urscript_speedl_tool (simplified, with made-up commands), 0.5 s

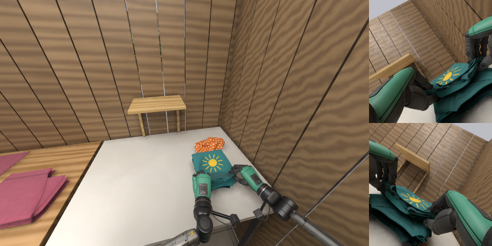R 231 527 405, -40 64 65, -27 -77 59, 3, tips 15 33 125, 22 51 126, 1 51 128, -13 47 122, -28 49 110. L 93 526 380, 10 64 76, -2 76 -64, 1, tips 16 -35 125, 21 -52 126, 3 -50 127, -12 -47 122, -27 -49 109. Base. Camera 1392, 0 50 86, 100 1 0

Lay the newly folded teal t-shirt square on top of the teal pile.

right: speedl(in_tool([0.000, 0.012, -0.001, 0.02, 0.00, 0.00]), a=5)
right: rq_move(168)
right: set_thumb([-0.010, -0.110, 0.042])
right: set_index([0.005, 0.092, 0.021])
right: set_middle([-0.004, 0.068, 0.010])
right: set_ring([-0.001, 0.041, 0.001])
right: set_little([-0.001, 0.048, 0.000])
left: speedl(in_tool([0.001, -0.013, 0.000, -0.03, 0.00, 0.00]), a=5)
left: rq_move(165)
left: set_thumb([-0.013, 0.114, 0.043])
left: set_index([0.004, -0.094, 0.021])
left: set_middle([-0.002, -0.067, 0.011])
left: set_ring([0.000, -0.044, 0.000])
left: set_little([-0.002, -0.041, 0.001])
set_base([0.000, 0.000, 0.000])
